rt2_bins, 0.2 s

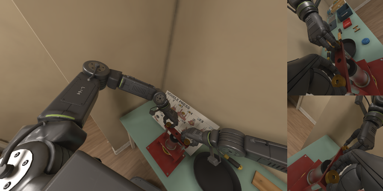R 388 -94 286, -1 0 -100, 42 91 -1, 23, tips 10 22 104, 20 57 105, 5 58 105, -8 34 49, -18 34 43. L 448 16 287, 0 2 -100, 9 100 2, 23, tips 16 -21 104, 20 -56 106, 5 -56 105, -8 -35 48, -18 -34 43. Base. Camera 129 34 802, 65 29 -70, 41 -91 0

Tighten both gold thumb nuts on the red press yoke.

0 128 128 129 128 128 63 230 128 128 128 128 128 128 128 128 128 128 129 127 128 129 127 128 128 128 128 129 61 232 127 129 128 128 128 128 128 128 128 128 128 128 128 128 128 128 128 128
